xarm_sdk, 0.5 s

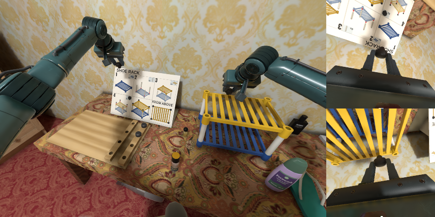R 641 -240 284, 64 -3 -77, 6 100 1, 30. L 754 278 347, 64 -1 -77, 1 100 0, 30. Base. Camera 116 7 560, 80 6 -60, 8 -100 0
right.set_servo_cartesian([641.1, -239.8, 283.7, 179.2, 39.6, 176.0])
right.set_gripper_position(233)
left.set_servo_cartesian([754.2, 278.4, 347.1, -179.9, 39.9, 179.6])
left.set_gripper_position(233)
base.move(0.0, 0.0, 0.0)

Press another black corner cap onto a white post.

right.set_servo_cartesian([678.8, -364.5, 264.3, 179.4, 40.1, 167.2])
right.set_gripper_position(0)
left.set_servo_cartesian([753.9, 278.2, 346.8, -179.9, 39.8, 179.6])
left.set_gripper_position(0)
base.move(-0.1, -0.2, 0.0)
